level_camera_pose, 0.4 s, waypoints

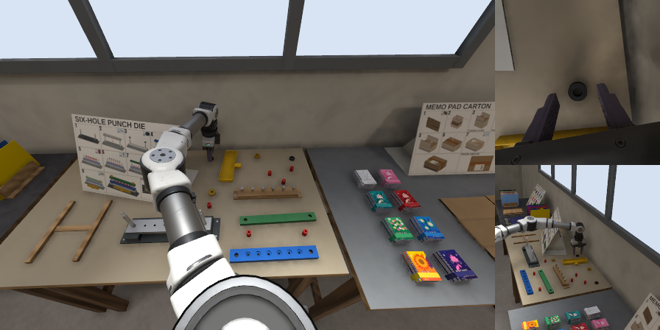R -173 583 653, -10 100 0, -3 0 100, 50. Base. Camera 612, 0 71 71, 100 0 0
R457646413490600500497500600050 B500500500

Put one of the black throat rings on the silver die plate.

R457649413491600500497500600050
